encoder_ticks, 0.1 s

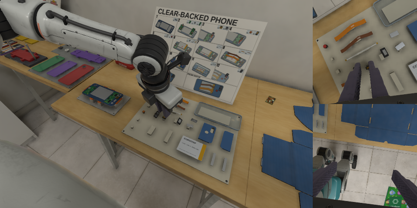R joints 170 58 -122 107 -41 115 -132, 279 -304 1200, 0 0 -100, 0 -100 0, 128. L joints 109 45 -113 121 79 -71 57, 459 177 895, 31 0 -95, -34 -93 -11, 18. Torso joints 317. Base. Head 28 46. Camera 141 38 1288, 61 33 -72, 47 -88 0
3977,2704,656,3264,1576,3358,552,128,3293,2562,767,3426,2947,1238,2695,18,317,0,0,2048,2367,2570

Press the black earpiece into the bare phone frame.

3977,2704,655,3264,1576,3358,551,128,3288,2549,779,3368,3031,1224,2546,18,317,0,0,2048,2366,2570
